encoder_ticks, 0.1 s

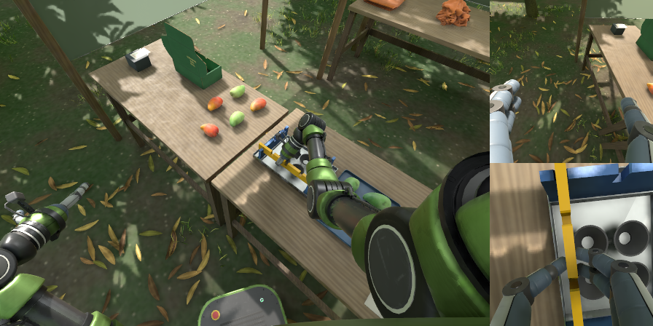R joints 20 29 53 32 -104 37, 614 -336 93, 23 6 -97, 49 -87 6, 6, tips 0 -12 144, 12 11 146, -12 11 146. L joints 41 -10 141 56 -91 69, 471 384 395, 77 28 -57, 34 -94 0, 126, tips 0 75 145, 12 -74 147, -12 -74 147. Torso joints 816. Base. Head -16 57. Camera 101 -19 959, 53 -15 -84, -27 -96 0
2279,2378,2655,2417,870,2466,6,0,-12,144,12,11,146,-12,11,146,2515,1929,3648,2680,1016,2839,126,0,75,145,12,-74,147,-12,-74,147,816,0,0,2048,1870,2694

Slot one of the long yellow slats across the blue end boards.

2279,2385,2618,2413,896,2450,0,0,9,134,12,-10,135,-12,-10,135,2515,1929,3648,2680,1016,2838,126,0,75,145,12,-74,147,-12,-74,147,816,0,0,2048,1870,2694
